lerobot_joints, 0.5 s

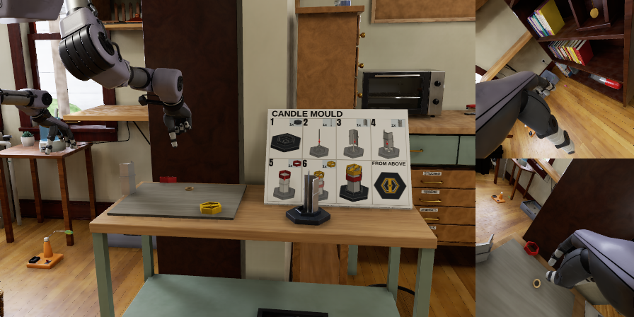R joints -40 34 126 32 -43 -14, 281 -330 170, 5 -3 -100, 87 49 3, 2, tips 15 34 124, 22 59 125, 5 43 74, -11 40 66, -27 37 59. L joints -30 -10 111 -6 -44 -5, 299 223 95, 0 0 -100, -100 0 0, 96, tips 15 12 123, 26 -105 124, 5 -106 125, -16 -106 122, -40 -102 103. Torso joints 659. Base. Camera -806 -1152 443, 85 47 -24, 48 -88 -2
{"right_j1.pos": -40.1, "right_j2.pos": 34.1, "right_j3.pos": 125.6, "right_j4.pos": 31.6, "right_j5.pos": -42.8, "right_j6.pos": -13.8, "right_grip.pos": 3, "right_thumb_x.pos": 15.2, "right_thumb_y.pos": 33.9, "right_thumb_z.pos": 124.4, "right_index_x.pos": 21.5, "right_index_y.pos": 59.3, "right_index_z.pos": 125.2, "right_middle_x.pos": 5.0, "right_middle_y.pos": 43.3, "right_middle_z.pos": 74.1, "right_ring_x.pos": -11.3, "right_ring_y.pos": 39.9, "right_ring_z.pos": 65.8, "right_little_x.pos": -27.0, "right_little_y.pos": 37.4, "right_little_z.pos": 59.4, "left_j1.pos": -29.5, "left_j2.pos": -10.4, "left_j3.pos": 110.7, "left_j4.pos": -6.0, "left_j5.pos": -44.1, "left_j6.pos": -5.2, "left_grip.pos": 100, "left_thumb_x.pos": 15.0, "left_thumb_y.pos": 12.0, "left_thumb_z.pos": 123.1, "left_index_x.pos": 25.9, "left_index_y.pos": -105.4, "left_index_z.pos": 124.4, "left_middle_x.pos": 5.0, "left_middle_y.pos": -106.2, "left_middle_z.pos": 125.3, "left_ring_x.pos": -16.1, "left_ring_y.pos": -106.3, "left_ring_z.pos": 121.7, "left_little_x.pos": -39.7, "left_little_y.pos": -102.0, "left_little_z.pos": 103.2, "t1.pos": 658.5, "forward.pos": 0.0, "left.pos": 0.0, "turn_left.pos": 0.0}

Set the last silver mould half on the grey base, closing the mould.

{"right_j1.pos": -40.3, "right_j2.pos": 13.8, "right_j3.pos": 128.7, "right_j4.pos": 38.9, "right_j5.pos": -60.4, "right_j6.pos": -52.8, "right_grip.pos": 3, "right_thumb_x.pos": 15.2, "right_thumb_y.pos": 33.0, "right_thumb_z.pos": 124.4, "right_index_x.pos": 21.5, "right_index_y.pos": 59.3, "right_index_z.pos": 125.1, "right_middle_x.pos": 5.0, "right_middle_y.pos": 43.4, "right_middle_z.pos": 73.4, "right_ring_x.pos": -11.4, "right_ring_y.pos": 39.8, "right_ring_z.pos": 65.8, "right_little_x.pos": -27.2, "right_little_y.pos": 37.3, "right_little_z.pos": 59.5, "left_j1.pos": -29.5, "left_j2.pos": -10.3, "left_j3.pos": 110.7, "left_j4.pos": -5.8, "left_j5.pos": -44.1, "left_j6.pos": -5.3, "left_grip.pos": 100, "left_thumb_x.pos": 15.0, "left_thumb_y.pos": 11.9, "left_thumb_z.pos": 123.1, "left_index_x.pos": 25.9, "left_index_y.pos": -105.4, "left_index_z.pos": 124.4, "left_middle_x.pos": 5.0, "left_middle_y.pos": -106.2, "left_middle_z.pos": 125.3, "left_ring_x.pos": -16.1, "left_ring_y.pos": -106.3, "left_ring_z.pos": 121.7, "left_little_x.pos": -39.7, "left_little_y.pos": -102.0, "left_little_z.pos": 103.2, "t1.pos": 658.5, "forward.pos": -0.2, "left.pos": 0.0, "turn_left.pos": 0.0}
